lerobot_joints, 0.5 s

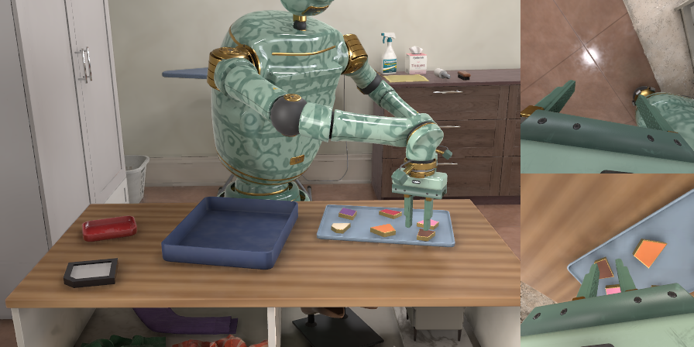R joints 97 17 -85 58 109 -100 145, 676 -119 678, 1 1 -100, -96 -29 -1, 30. L joints -30 55 17 113 73 -77 33, 286 491 513, 2 0 -100, 0 -100 0, 110. Torso joints 113. Camera 1398 -1224 1216, -72 63 -30, 67 75 -3
{"right_j1.pos": 97.2, "right_j2.pos": 16.6, "right_j3.pos": -84.6, "right_j4.pos": 58.1, "right_j5.pos": 109.4, "right_j6.pos": -99.7, "right_j7.pos": 144.9, "right_grip.pos": 28, "left_j1.pos": -30.1, "left_j2.pos": 55.1, "left_j3.pos": 17.2, "left_j4.pos": 113.0, "left_j5.pos": 72.6, "left_j6.pos": -77.3, "left_j7.pos": 32.9, "left_grip.pos": 100, "t1.pos": 113.0}

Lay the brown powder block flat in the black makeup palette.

{"right_j1.pos": 97.6, "right_j2.pos": 12.3, "right_j3.pos": -84.0, "right_j4.pos": 51.4, "right_j5.pos": 110.1, "right_j6.pos": -100.4, "right_j7.pos": 142.3, "right_grip.pos": 53, "left_j1.pos": -30.0, "left_j2.pos": 55.1, "left_j3.pos": 17.1, "left_j4.pos": 113.0, "left_j5.pos": 72.6, "left_j6.pos": -77.3, "left_j7.pos": 32.8, "left_grip.pos": 100, "t1.pos": 113.2}
